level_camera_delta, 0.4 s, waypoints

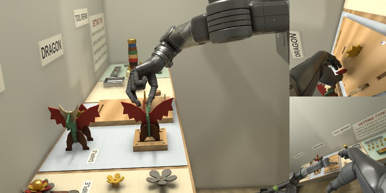R 281 -43 1262, -28 45 -85, -93 9 35, 96, tips 15 -12 123, 21 106 124, 4 106 125, -13 107 122, -28 104 102. L -23 293 959, -2 78 -62, 100 0 -3, 16, tips 15 -31 124, 23 -62 125, 6 -62 125, -10 -40 66, -21 -40 59. Base. Camera 325, -2 28 96, 100 6 0

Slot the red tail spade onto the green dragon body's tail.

R499500500500500500500 L500504500500501500499t500500500i500500500r500500500l500500500 B500501500
